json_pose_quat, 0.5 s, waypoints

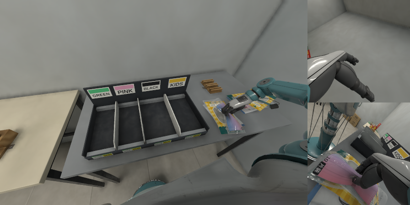R 322 -577 43, 1 4 -100, 26 96 4, 4, tips 15 36 123, 21 54 125, 4 55 125. L 207 298 752, 83 -50 24, -45 -86 -24, 96, tips 15 12 123, 21 -106 124, 4 -106 125. Base. Head -20 48. Camera 131 -27 555, 63 -23 -74, -34 -94 0
{"right": {"position": [0.322, -0.577, 0.043], "rotation": [0.000, -0.131, -0.991, -0.020], "gripper": 0.004, "thumb": [0.015, 0.036, 0.123], "index": [0.021, 0.054, 0.125], "middle": [0.004, 0.055, 0.125]}, "left": {"position": [0.207, 0.298, 0.752], "rotation": [0.114, 0.567, -0.237, 0.780], "gripper": 0.096, "thumb": [0.015, 0.012, 0.123], "index": [0.021, -0.106, 0.124], "middle": [0.004, -0.106, 0.125]}, "base": [0.000, 0.000, 0.000], "head": [-0.349, 0.838]}

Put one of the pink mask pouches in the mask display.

{"right": {"position": [0.322, -0.577, 0.111], "rotation": [0.000, -0.131, -0.991, -0.003], "gripper": 0.003, "thumb": [0.015, 0.036, 0.124], "index": [0.021, 0.052, 0.124], "middle": [0.004, 0.054, 0.125]}, "head": [-0.347, 0.839]}
